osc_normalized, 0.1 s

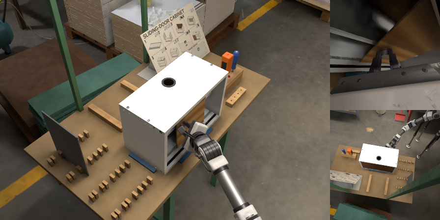R 963 -53 145, 89 19 -42, 46 -46 76, 21. Base. Camera 157 160 1114, 68 -11 -72, -16 -99 1

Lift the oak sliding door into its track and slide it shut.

[0.006, -0.001, -0.008, 0.010, -0.005, 0.009, 1.00, 0.000, 0.000, 0.000]
